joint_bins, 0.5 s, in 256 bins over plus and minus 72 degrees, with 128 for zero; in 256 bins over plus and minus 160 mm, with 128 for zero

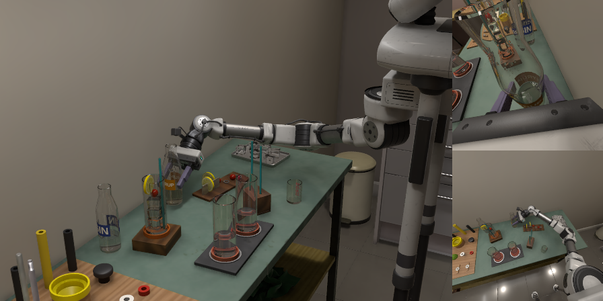R joints 35 67 -74 82 -69 64 -56, 820 234 938, -1 85 -52, 100 1 -1, 56. Torso joints 652. Base. Camera -78 1536 1701, 44 -81 -39, -88 -47 -1

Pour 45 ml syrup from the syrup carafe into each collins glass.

129 126 127 127 127 127 127 182 128 128 128 128
